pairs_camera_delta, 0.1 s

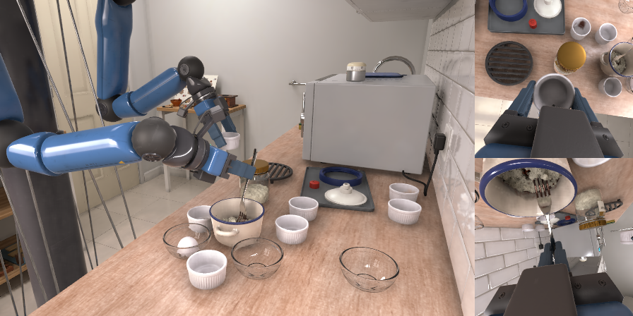R 20 28 705, 75 27 60, -55 -25 80, 9. L -28 -53 929, 46 88 5, -44 28 -85, 71. Base. Camera 391, -2 -95 -31

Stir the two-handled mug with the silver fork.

R: position x=-23 y=+3 z=-16 rotation rx=+0.2 ry=-0.1 rz=-0.4 grip=-8 | L: position x=-5 y=-3 z=-1 rotation rx=+0.0 ry=+0.1 rz=-0.3 grip=-10 | base forward=-1 left=+1 turn_left=+0.0
